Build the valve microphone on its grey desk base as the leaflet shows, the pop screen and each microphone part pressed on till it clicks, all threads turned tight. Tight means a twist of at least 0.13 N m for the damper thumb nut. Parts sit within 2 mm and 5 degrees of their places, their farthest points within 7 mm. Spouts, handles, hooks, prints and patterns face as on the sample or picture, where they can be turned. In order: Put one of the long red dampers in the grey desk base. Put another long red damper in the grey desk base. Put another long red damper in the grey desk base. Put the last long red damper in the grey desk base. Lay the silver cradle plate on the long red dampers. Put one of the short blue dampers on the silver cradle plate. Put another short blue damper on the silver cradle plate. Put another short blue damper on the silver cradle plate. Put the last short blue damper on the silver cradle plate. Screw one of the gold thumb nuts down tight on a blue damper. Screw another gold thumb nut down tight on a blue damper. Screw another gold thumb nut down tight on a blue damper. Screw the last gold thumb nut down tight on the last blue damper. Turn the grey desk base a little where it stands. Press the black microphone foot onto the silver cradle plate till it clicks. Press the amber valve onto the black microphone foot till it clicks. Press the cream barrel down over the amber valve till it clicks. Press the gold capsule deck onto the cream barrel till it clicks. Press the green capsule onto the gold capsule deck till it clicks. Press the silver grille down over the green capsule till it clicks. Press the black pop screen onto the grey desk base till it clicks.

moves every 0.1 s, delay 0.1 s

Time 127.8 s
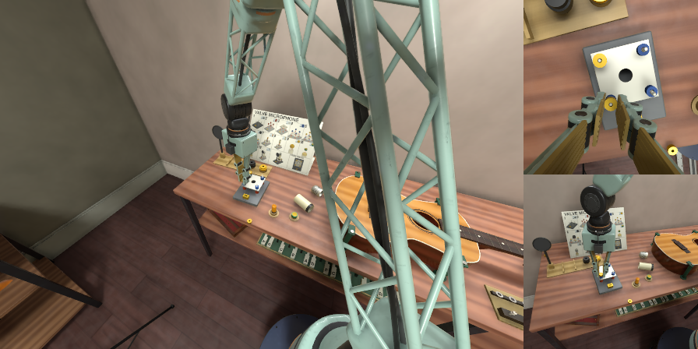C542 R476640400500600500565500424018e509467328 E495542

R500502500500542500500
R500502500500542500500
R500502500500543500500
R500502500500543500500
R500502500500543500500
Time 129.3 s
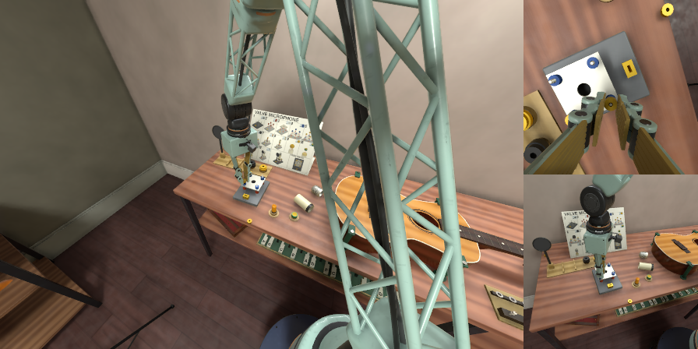C542 R476640400500600500418500443021e509468328 E495542

hold
R500499500500497500500
R500500500500482500500
R500500500500467500500
R500500499500459500500
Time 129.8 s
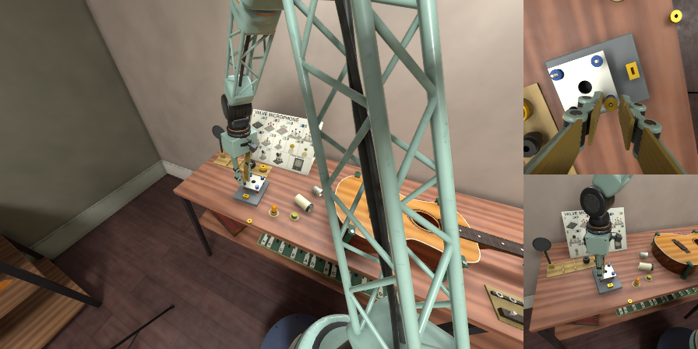C542 R476641400500600500429500430027e509468329 E495542

R500500499500458500500
R500500500500458500500
R500500500500458500500
R500500500500458500500
R500500500500458500500
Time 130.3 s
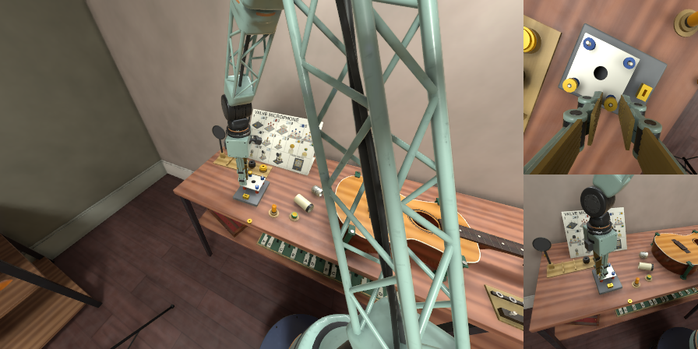C542 R476641400500600500505500400027e509468328 E495542

R500500500499458500500
R500500500499458500500
R500500500500457500500
R500500500500458500500
R500500499500458500500
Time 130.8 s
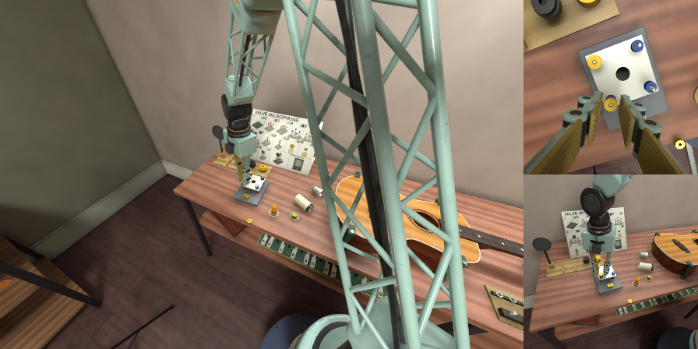C542 R476641400500600500568500427027e509468328 E495542

R500500500500458500500
R500500500500458500500
R500500500500458500500
R500501500500458500500
R500500500500458500500
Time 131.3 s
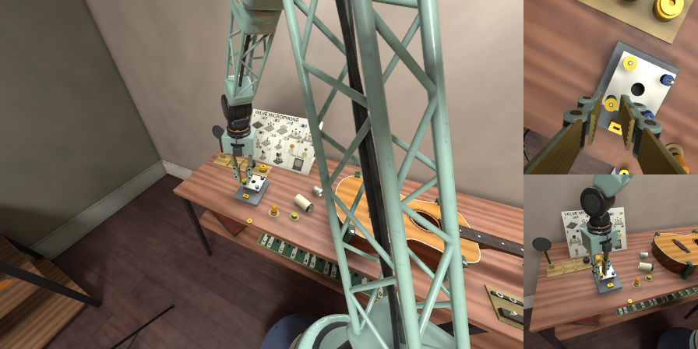C542 R476641399500600500600500502027e509468328 E495542

R500500500500458500500
R500500500500458500500
R500500500500458500500
R500500500500458500500
R501500500500458500500
